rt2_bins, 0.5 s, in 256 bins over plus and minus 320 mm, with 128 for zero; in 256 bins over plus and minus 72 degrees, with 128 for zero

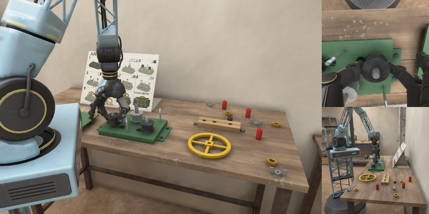R 289 391 66, -2 3 -100, -77 64 3, 40, tips 0 -33 175, 30 95 176, 0 31 178, -30 98 175. Base. Camera 244 -537 510, 24 88 -40, 96 -27 -1

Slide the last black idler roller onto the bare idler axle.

0 128 128 125 129 129 128 213 128 127 129 128 128 128 128 130 129 128 128 128 128 128 128
